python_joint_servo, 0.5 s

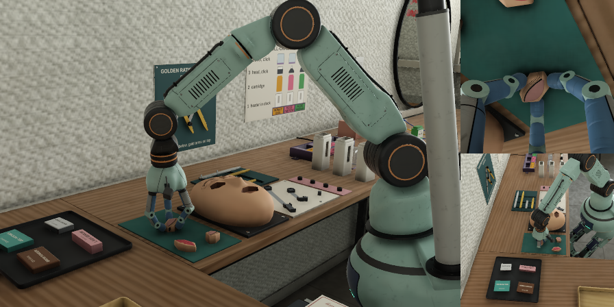R joints -12 25 97 -10 52 29, 470 77 17, -5 -11 -99, 98 -19 -3, 28, tips 0 -22 146, 19 11 146, -19 11 146. Torso joints 151. Camera 178 1095 466, 14 -96 -26, -99 -16 3
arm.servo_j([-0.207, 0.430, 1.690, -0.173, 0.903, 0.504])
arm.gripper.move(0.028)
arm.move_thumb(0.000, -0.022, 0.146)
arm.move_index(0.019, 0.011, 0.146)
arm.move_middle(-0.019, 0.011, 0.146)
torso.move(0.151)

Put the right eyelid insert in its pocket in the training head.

arm.servo_j([-0.193, 0.360, 1.707, -0.166, 0.959, 0.500])
arm.gripper.move(0.013)
arm.move_thumb(0.000, -0.017, 0.144)
arm.move_index(0.012, 0.006, 0.143)
arm.move_middle(-0.012, 0.007, 0.143)
